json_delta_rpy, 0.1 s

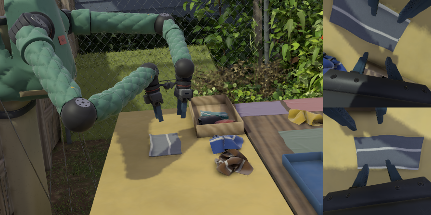R 585 -183 116, 14 4 -99, 30 -95 1, 46. L 683 -152 115, -13 -4 -99, -30 95 0, 46. Base. Camera 716 -2038 679, -6 96 -27, 100 4 -8

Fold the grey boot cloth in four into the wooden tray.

{"right": {"position": {"x": -6.4, "y": -9.6, "z": -10.2}, "rotation": {"roll": -0.3, "pitch": 0.2, "yaw": -2.9}}, "left": {"position": {"x": -6.4, "y": -15.2, "z": -10.7}, "rotation": {"roll": -0.2, "pitch": 0.3, "yaw": -2.8}}}
